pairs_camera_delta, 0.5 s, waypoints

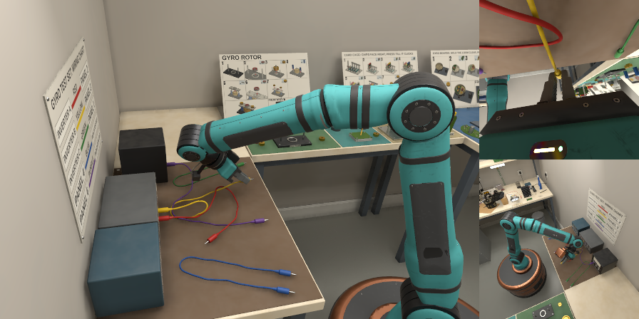R 15 59 1096, 62 46 63, -42 -48 77, 11. Base. Camera 663, 4 -86 -51

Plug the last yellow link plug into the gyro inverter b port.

position x=-4 y=-12 z=-18 rotation rx=+0.0 ry=-7.6 rz=-4.2 grip=-11 | base forward=+0 left=+0 turn_left=+0.0
